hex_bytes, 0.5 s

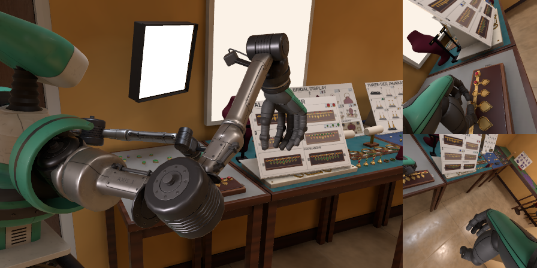R 162 262 747, -13 98 -13, 70 19 69, 36, tips 15 21 124, 21 72 125, 4 72 125, -12 73 122, -27 75 109. L 31 563 1186, 5 100 6, -59 7 -81, 2, tips 18 -34 106, 18 -56 108, 7 -45 63, -10 -43 56, -22 -42 51. Base. Camera 600, 1 31 95, 100 -2 0

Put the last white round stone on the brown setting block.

8008008008008008009F2800800800800800800800800800800800800800800800807805890800800800FFF800800800800800800800800800800800800800800800800800800
